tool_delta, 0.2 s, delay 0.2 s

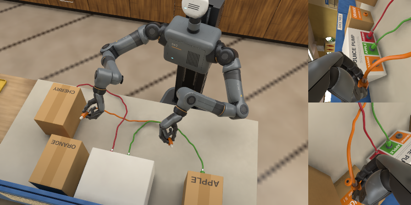R -339 1171 676, -81 46 -37, 59 62 -51, 14, tips 15 29 124, 25 60 126, 6 59 125, -14 43 56. L 72 1157 527, 11 77 -63, 97 5 23, 14, tips 16 -30 123, 25 -62 125, 6 -59 125, -14 -43 56. Base. Camera 1359, 0 84 54, 100 0 0

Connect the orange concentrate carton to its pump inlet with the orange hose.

R525531557490488471486t504524493i499484494m500488494r500500500 L564431526523497523486t504472490i499516495m500515492r500500500 B500500500
